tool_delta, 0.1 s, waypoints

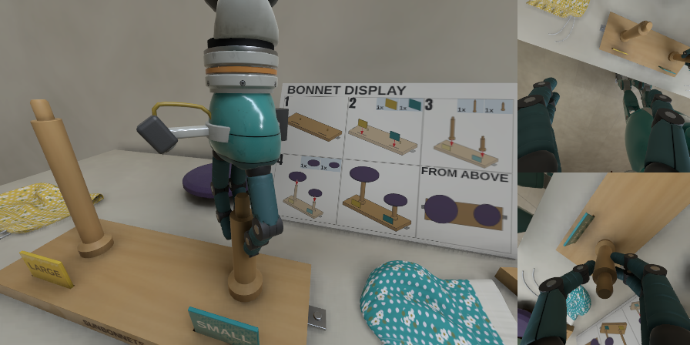R -16 153 185, -1 100 -3, -47 2 88, 18, tips 0 -18 145, 12 17 146, -12 17 145. L -344 -89 152, 0 100 0, 100 0 0, 126, tips 0 75 145, 12 -74 147, -12 -74 147. Base. Head 0 23. Camera 264, 0 40 92, 100 0 0

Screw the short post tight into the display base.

R500501499500501554485t500523489i500481492m500484494 L499500500500500501500 B500500500 E504499
